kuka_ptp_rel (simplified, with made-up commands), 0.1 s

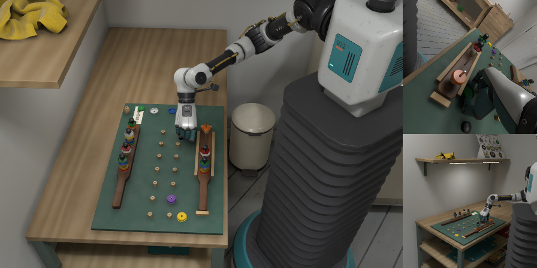R joints -14 47 103 75 -63 -58, 332 -353 12, 0 -1 -100, 52 86 -1, 14, tips 18 26 107, 18 66 108, 7 44 71, -10 40 63, -21 39 57. Torso joints 441. Base. Camera 837 522 1048, -37 -60 -71, -85 53 0

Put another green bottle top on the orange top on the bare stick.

PTP_REL {A1 -0.39, A2 1.03, A3 0.88, A4 0.81, A5 0.13, A6 0.31}
GRIP(0.0)
